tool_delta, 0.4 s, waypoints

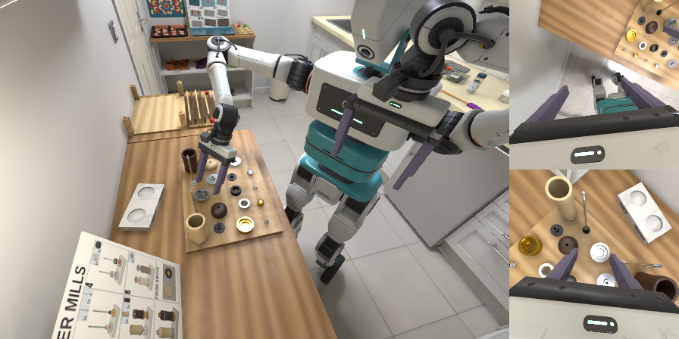R -142 634 541, -27 90 -34, -78 0 63, 78. L 250 337 354, 0 100 0, -73 0 69, 128. Base. Camera 719, 3 71 70, 100 -4 0

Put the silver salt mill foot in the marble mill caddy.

R519519509481500536500 L500500500 B500500500
